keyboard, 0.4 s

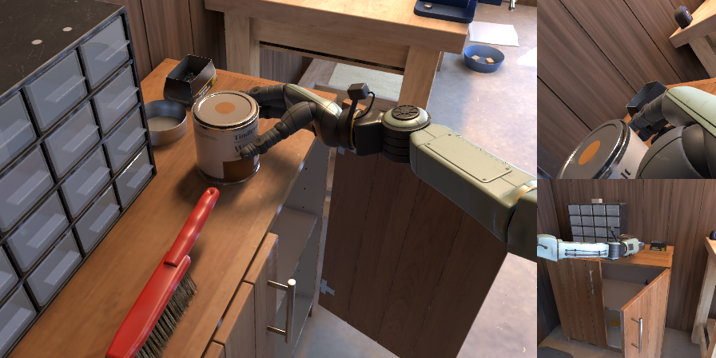R -40 516 691, -95 26 -20, -21 0 98, 115, tips 19 -13 148, 27 125 149, 5 126 150, -16 126 146. Camera 1398, 0 68 74, 100 -1 0

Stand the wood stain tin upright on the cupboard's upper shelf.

> a21 s5
